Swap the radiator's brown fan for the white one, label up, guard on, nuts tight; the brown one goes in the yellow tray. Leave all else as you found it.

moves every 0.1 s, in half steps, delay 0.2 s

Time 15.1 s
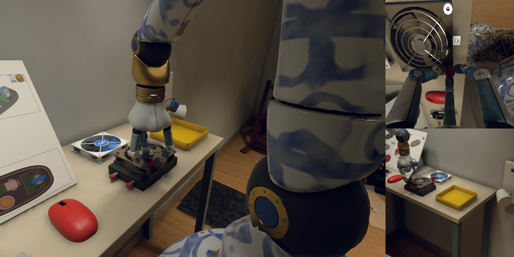C522 R482566356500600500549500413019t500482646i516508646m485508645e524452309

R500500500500550500500i501501501
R500498500500594500500t500498500m499501501
R500498500500614500500i500501500m499501501
R500500500502618501500m499501501
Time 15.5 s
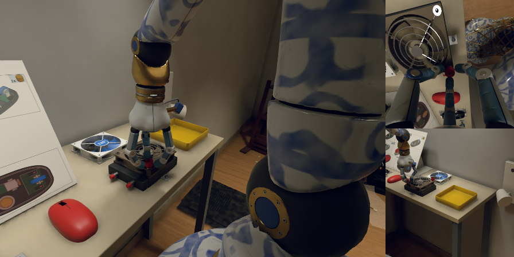C522 R482566356500600500515500401025t500479646i518510646m483510646e523452309

R500500500502620501500
R500498500499620502500
R500498500499620502500
R500500500500618500500
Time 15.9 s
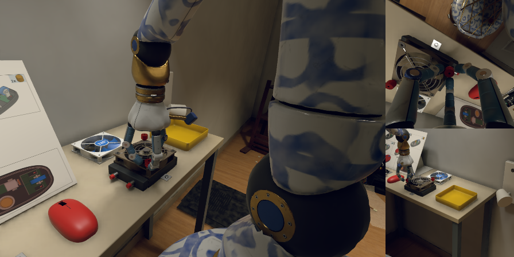C522 R482566356499600500432500426027t500478646i518511646m482511647e523452308

R500500500500618500500
R500500500500618500500
R500500500500620500500
R500500500500620500500
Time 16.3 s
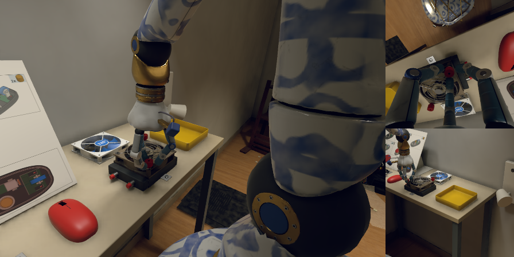C522 R482566356500600500400500506027t500478646i518511646m482511647e523452308

R500500500501618503500
R500500500501618503500
R502498501500618500500
R500498500500618500500
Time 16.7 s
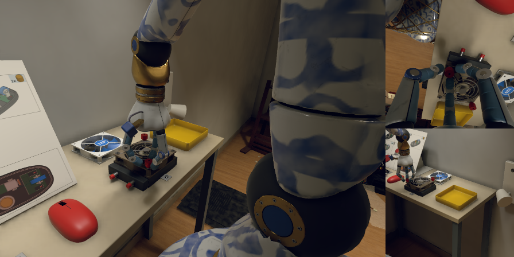C522 R482566356499600501443499582027t500478646i518511646m482511647e522452307

R500500500500618500500
R500500500499618502500
R500500500501620503500
R500500500502620501500
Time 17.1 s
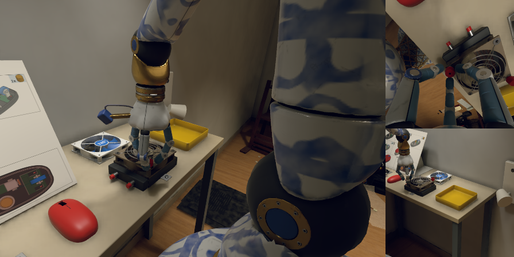C522 R482566356500600500528500596027t500478646i518511646m482511647e522452307

R500502500500618500500
R500504500500618500500t500502500i499499500m502498500
R500502500500620500500t500505500i497498500m504497500
R500500500500610500500m505497500
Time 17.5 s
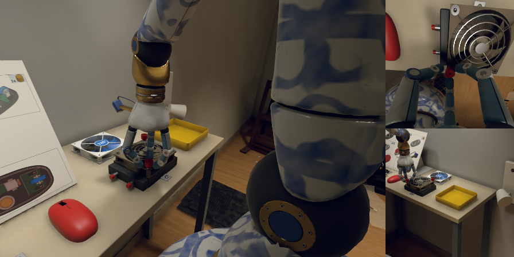C522 R482566356500600500593500538026t500479646i518510646m482510647e521452307

R500500500502570501500t500505500i496498500m505498500
Rt500504500i496498500m504498500
Rt500504500i499499500m500500499
Rt500502499i496498498m505497497
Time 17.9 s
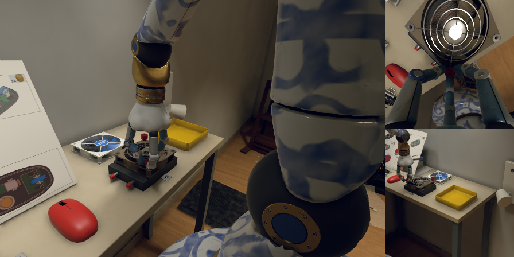C522 R482567356499600501599501486017t500484647i515509647m486508647e521452306

R500500500498492499500t500506496i492495495m510494494
R502500501498450499500t500508495i488493493m514492493
R500498500500406500500t500507497i491495495m511494495
R500498500500386500500t500507497
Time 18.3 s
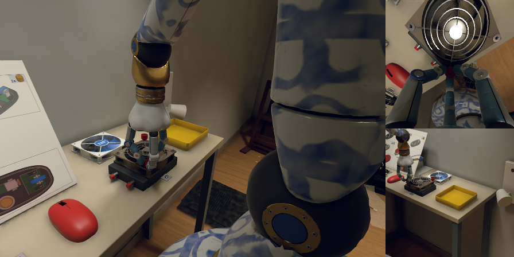C522 R482567356500600500600500502015t500485646i514508646m487507646e521452307

R500498500500380500500t500508496i490494494m512493493
R500498500500382500500t500509495i488492493m514492492
R500498500500380500500
R500498500500380500500
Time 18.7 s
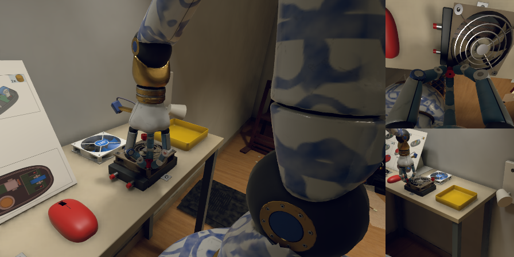C522 R482567356500600500563500577014t500486646i513509646m487507646e521452307

R498498499500380500500
R498498499500382500500
R498498499499382497500
R498498499499382497500
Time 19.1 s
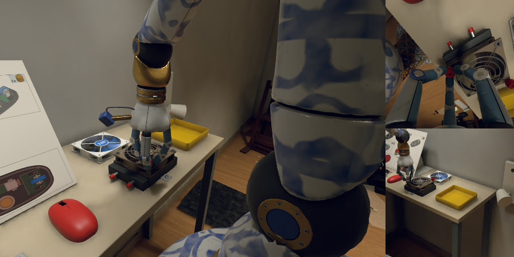C522 R482567356499600500478499598014t500486646i513508646m487507647e522452307

R498498499500380500500
R501498498500382500500i490492494m515493492e509500504
R501498498498382499500
R501498498498382499500
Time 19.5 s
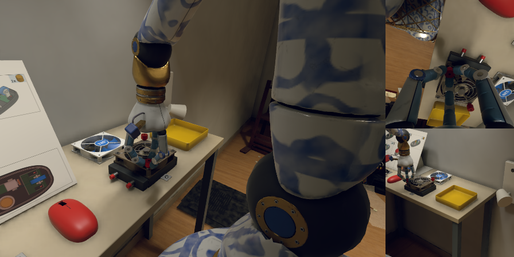C522 R482567356500600501410499544014t500485646i513508645m487507647e523452308

R499498497500380500500
R499498497500382500500
R501498498501382498500
R501498498501380498500
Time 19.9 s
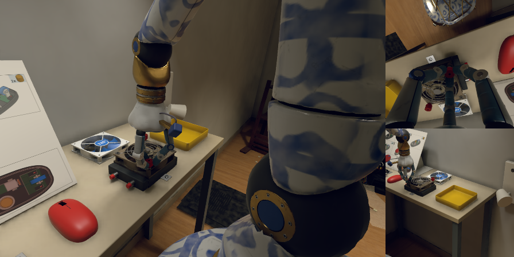C522 R482567356499600500409499458014t500485646i513508645m487507646e523452308

R501498498499380497500
R501498498498382499500
R501498498500382500500
R501498498500382500500
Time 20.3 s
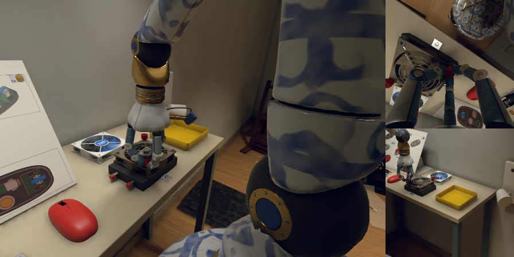C522 R482567356500600500476500403014t500485646i513508645m487507646e523452309

R500498500501388498500t500508497i493494496m510495495
R500496500500432500500t500503499i497498499m503498499
R500496500500476500500t500499500i500501500m499500500
Ri500501500m499501500
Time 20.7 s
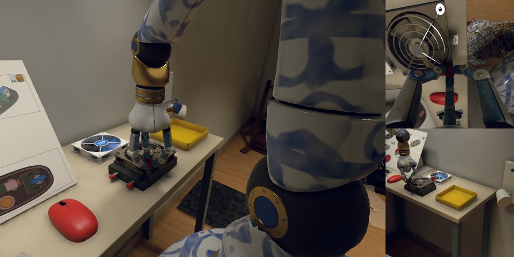C522 R482566356500600500548500412015t500484646i514507646m487507647e524452309

Rt500498499i501501499m499501499
Rt500498499i502501499m498501499
Rt500497500m498501500
R502500501500508500500t500499500i502501500m498501500
R502498501500550500500t500499501m497502501
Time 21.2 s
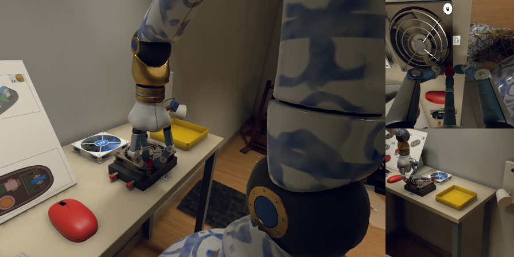C522 R482566356500600500549500413021t500481646i516509645m485508646e524452309

R500498500500594500500t500499501i501501501m497502500
R498498499500614500500t500498501i501501501
R500500500500618500500
R500500500502620501500
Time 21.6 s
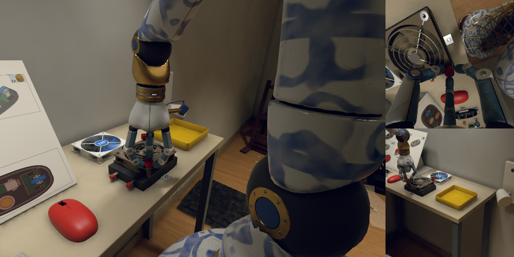C522 R482566356500600500494500400026t500480647i518510646m482510646e524452308

R500500500502620501500
R500498500499620502500
R500500500499620502500i501500500
R500500500500618500500
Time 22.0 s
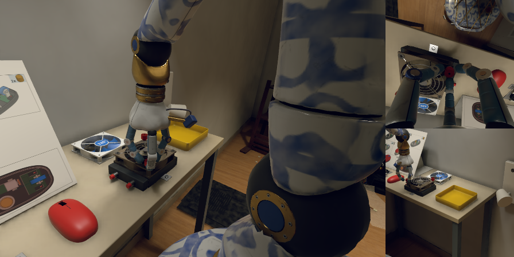C522 R482566356500600500418500443027t500479647i518511646m481511646e523452308

R500500500500620500500
R500500500500618500500
R500500500500618500500
R500498500500620500500
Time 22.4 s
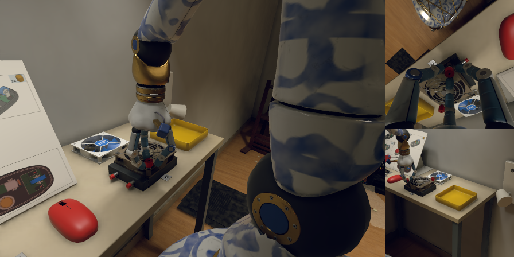C522 R482566356500600500404500528027t500479647i519511646m481511646e523452308

R500498500501618503500
R500500500501618503500
R500500500500620500500
R500500500500620500500
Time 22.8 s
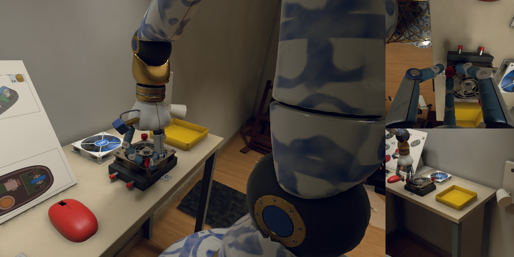C522 R482566356499600500462499592027t500479647i519511647m481511646e523452307

R500500500500618500500
R500500500500618500500
R500500500502620501500
R500502500502620501500
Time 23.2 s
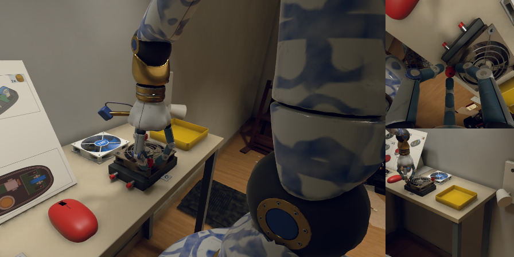C522 R482566356500600500548500588027t500479647i519511647m481511646e522452307

R500502500501618503500t500503500i498499500m502499500
R500502500499618502500t500505500i496498500m504498500
R502500501500610500500t500505500i496498500
R500500500500570500500t500505500i496498500m504498500
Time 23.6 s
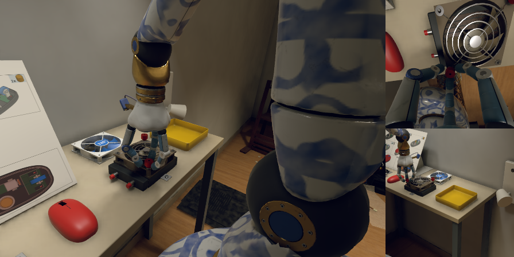C522 R482566356499600500599501517023t500481647i517510647m483510646e521452307

Rt500505500i496498500m504498500
Rt500500499i498499500m504498500
R500500500501500498500t500504498i496498498m503498498
Rt500508496i491495495m507496496
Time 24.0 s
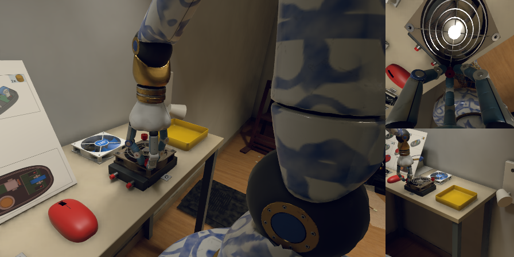C522 R482566356499600500599501486017t500484648i515509647m486508647e521452307

Rt500509496i490494494m508495495
R500498500500492500500
R500498500500450500500
R500498500500406500500
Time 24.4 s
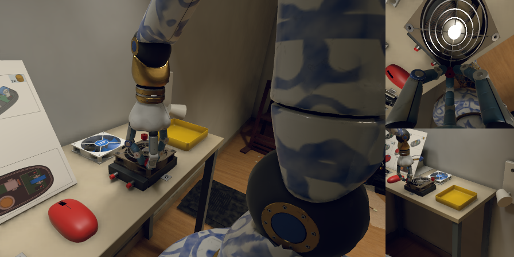C522 R482566356500600500599500488015t500485647i514508646m487508646e521452307

R501498498500384500500t500508496m509495495
R500498500500382500500t500509496i490492494m510494494
R500498500498382499500t500510495i488491493m511494493
R500498500498382499500t500511495m512493493
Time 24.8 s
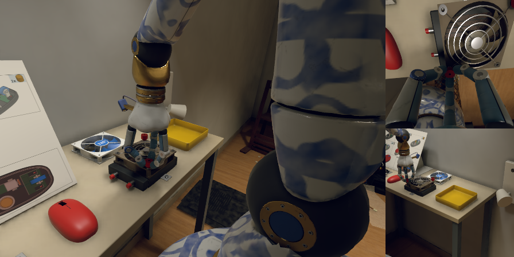C522 R482566356500600501579500562015t500485646i513509646m487508646e522452307

R500498500500382500500
R500498500500380500500
R500498500500380500500
R500498500500380500500
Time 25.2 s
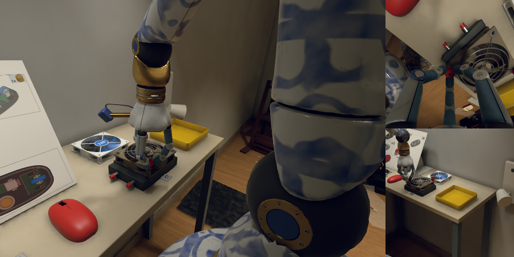C522 R482566356499600500502500600014t500486646i513508646m487508646e522452307

R500498500501380498500e508500506
R500498500501382498500
R500498500498382499500
R498498499498382499500
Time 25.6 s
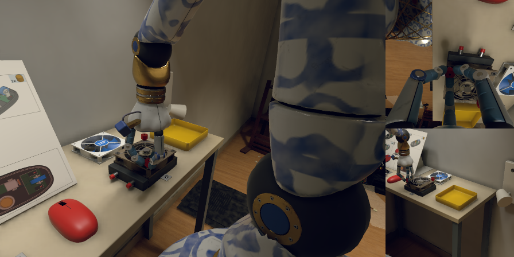C522 R482566356500600501422499563014t500486646i513508646m487508646e523452308

R500498500500382500500
R500498500500382500500
R500498500501380498500
R500498500501382498500
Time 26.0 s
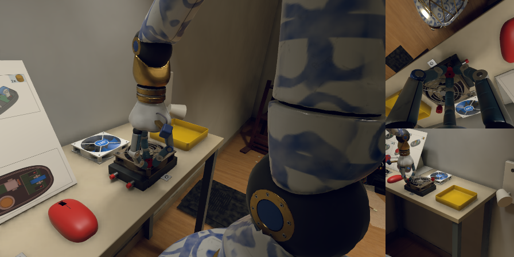C522 R482566356499600500402499479014t500485646i513508646m487507646e523452308

R498498499500380500500
R500498500500380500500
R500498500500380500500
R498498499500382500500
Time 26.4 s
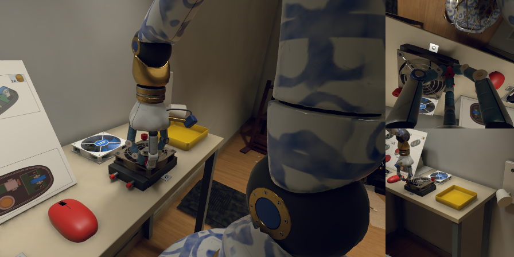C522 R482566356500600500456500410014t500485647i513508646m487507646e524452309

R498498499500382500500
R501498498500390500500t500508496i491493495m509495495
R501498498500430500500t500503499i497498499m503498499
R500496500t500499500i500501500m499500500
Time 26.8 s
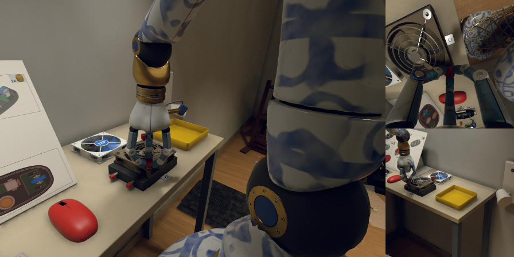C522 R482566356499600500539500408014t500485647i513508646m487507646e524452309

R500496500500496500500t500499500i501501500m499501500
Rt500499499i501501499m498501499
Rt500498499i502501499
Rt500496500i503502500m497502500
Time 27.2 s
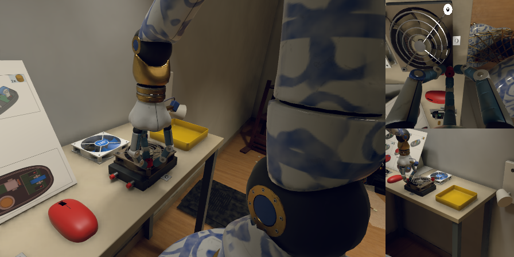C522 R482566356499600500550500413019t500483647i515509646m485508646e524452309

Rt500497500i503501500
R500500500500524500500t500498500
R500500500500570500500t500499500i501500500m499501501
R500498500500604500500
R500498500500616500500m499501500
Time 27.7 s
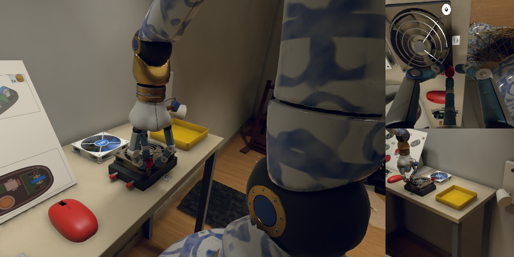C522 R482566356499600500537500407025t500479646i518510646m483510646e524452309

R500500500500620500500m499500500
R500500500500620500500
R500500500500618500500
R500500500500618500500
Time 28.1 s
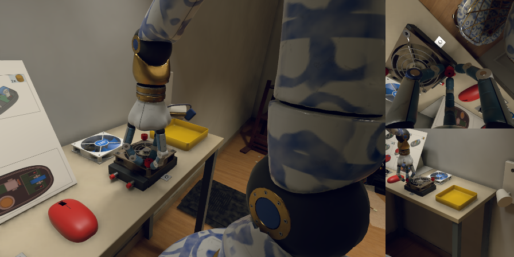C522 R482566356500600500452500412026t500479647i518510646m482510646e524452308

R500500500500618500500
R500498500500618500500
R500498500500618500500
R500500500502620501500
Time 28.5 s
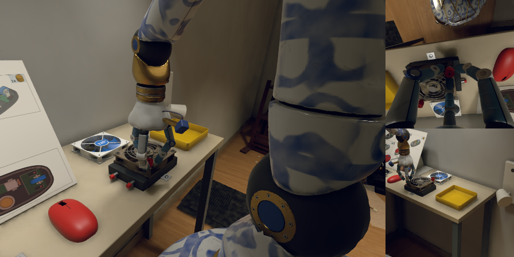C522 R482566356500600500402500482026t500479647i518510646m482510646e523452308

R500500500502618501500
R500500500499618502500
R500500500499620502500
R500500500500618500500
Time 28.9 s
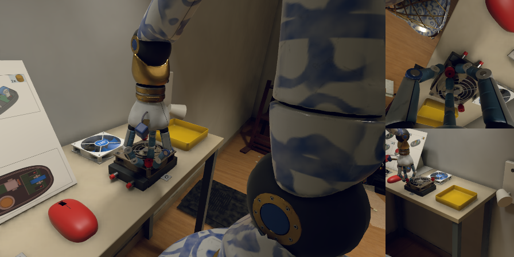C522 R482566356500600501424500566026t500479647i518510646m482510646e523452307

R500498500500620500500
R500500500502618501500
R500500500502618501500
R500502500499618502500
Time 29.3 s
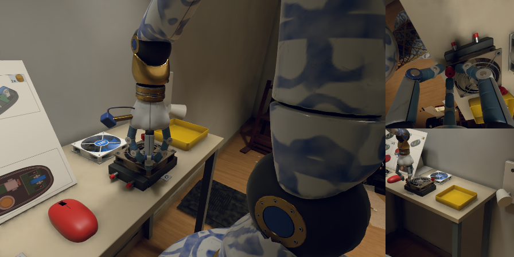C522 R482566356500600500504500600026t500479647i518510646m482510646e522452307

R500502500499618502500t500505500i497498500m504498500
R500502500500620500500
R500500500502596501500t500505500i496498500m504498500
R500500500502550501500t500505500i496498500m504498500
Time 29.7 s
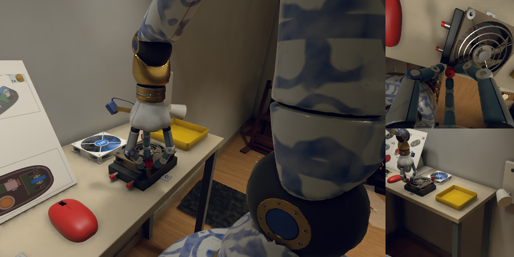C522 R482566356499600500580501559023t500481647i517510646m483510646e522452307

Ri496498500m504498500
Rt500502499i498499499m502499499
Rt500506497i493496496m507496496
R500500500500476500500t500510495i488493493m512493493
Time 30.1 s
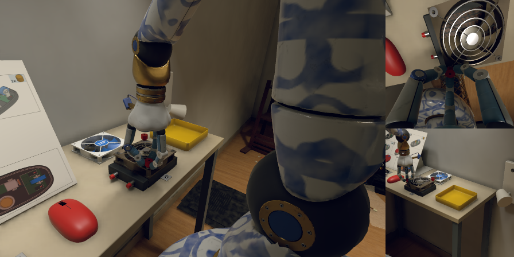C522 R482566356499600500596501530016t500485647i515509647m486508647e522452307

R500500500498430499500t500511494i487492492m513492492
R500500500499396497500
R500498500501382498500
R500498500500382500500i488492493
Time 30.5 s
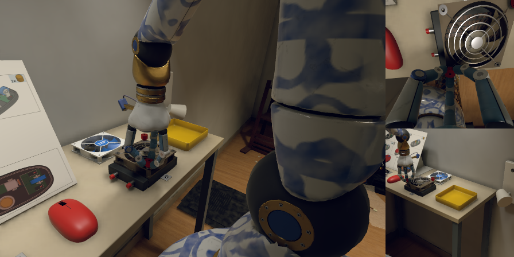C522 R482566356500600500580500561014t500486646i513509646m487508646e522452307

R500498500500382500500
R500498500500382500500
R500498500498382499500
R500498500498380499500
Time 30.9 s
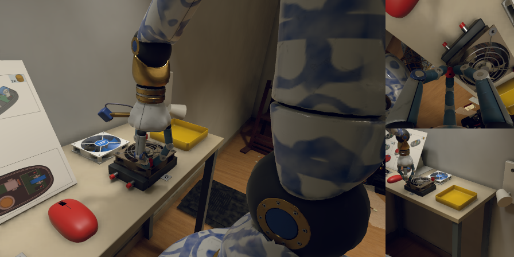C522 R482566356500600501503499600014t500486646i513509646m487507646e522452307

R500498500500380500500
R498498499500382500500
R498498499501382498500i489491494m513494493
R498498499501380498500
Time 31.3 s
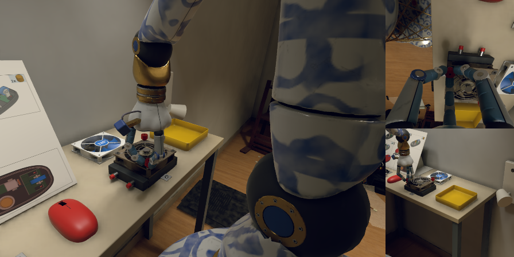C522 R482566356499600500424499565014t500486646i513509646m486507646e522452307

R500498500498380499500e507500508
R500498500498380499500
R500498500500382500500
R499498497500380500500
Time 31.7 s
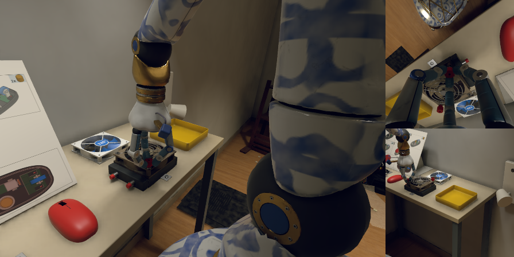C522 R482566356500600500402500482014t500486646i513508646m487508646e523452309

R501500498501380498500
R500500500501382498500
R500500500500382500500
R500498500500382500500
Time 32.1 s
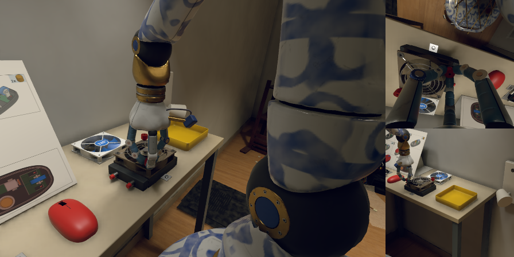C522 R482566356500600500453500412014t500485646i513508646m487508646e524452309

R500498500500382500500
R500498500500402500500
R500494500500450500500
R500488500
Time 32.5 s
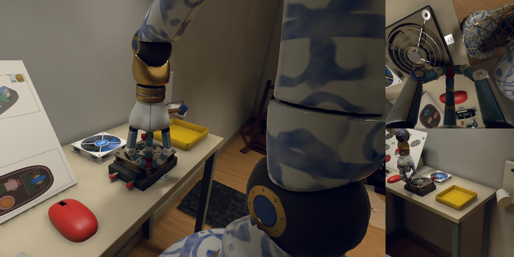C522 R482566356499600500538500407014t500486646i513508646m487508646e524452309

R500480500t500510495i489491492m511493493
R501478498
R500486500
Ri487492493m510494495
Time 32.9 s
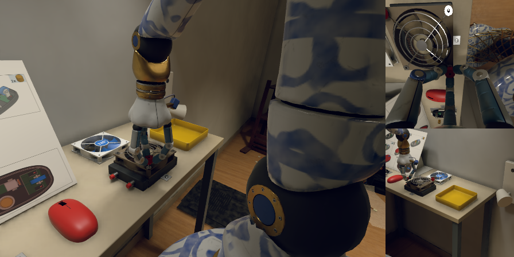C522 R482563356499600500550501413014t500485646i514507646m488508645e525452306

hold
hold
R500498500i488495494m510496495
R499498497500508500500
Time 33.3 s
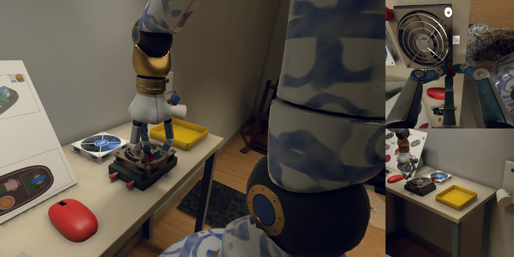C522 R482562356499600500549500413007t500490644i512504644m490504644e525452306

R493488486500534500500
R486480473500564500500
R479486464500586500500
R475494459500598500500i490496495
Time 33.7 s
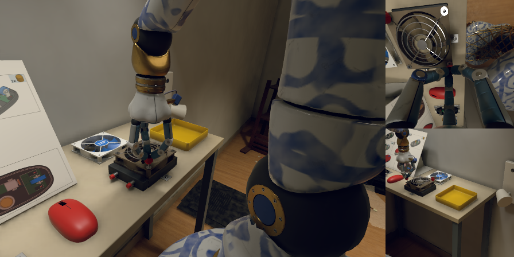C522 R481560354499600500533501406007t500490644i512504645m489504644e526451303

R475500459500602500500
R476506458499604502500
R476514458499606502500
R479528461499598502500
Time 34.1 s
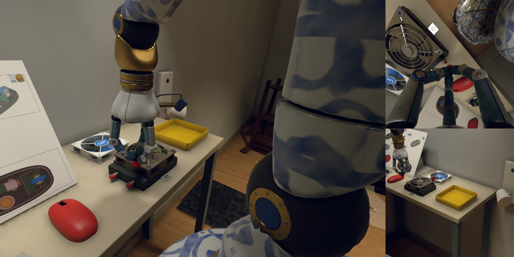C522 R476559345500600501462501408007t500490644i512505645m489504644e527451300

R483554470499574502500
R489574481497548501500
R494576490497524501500
R497566496
